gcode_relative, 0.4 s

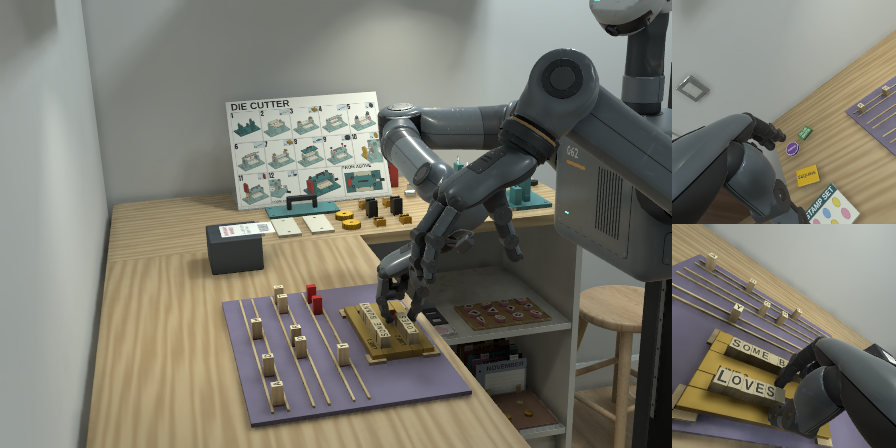R 449 -65 862, 3 0 -100, 94 -35 3, 10, tips 16 28 124, 25 65 125, 6 44 71, -13 40 63. L 504 337 1110, 0 0 -100, -100 0 0, 96, tips 17 13 122, 29 -106 123, 6 -107 125, -18 -107 121. Camera 875 1169 1449, -24 -92 -31, -96 26 -4

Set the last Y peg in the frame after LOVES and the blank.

T1 G91 G1 X19.5 Y12.2 Z27.4 A0.0 B0.0 C0.0 S12.2
T1 M100 (index) -0.2 1.7 -0.2
T1 M100 (middle) 0.0 -0.1 1.9
T1 M100 (ring) 0.1 0.0 0.9
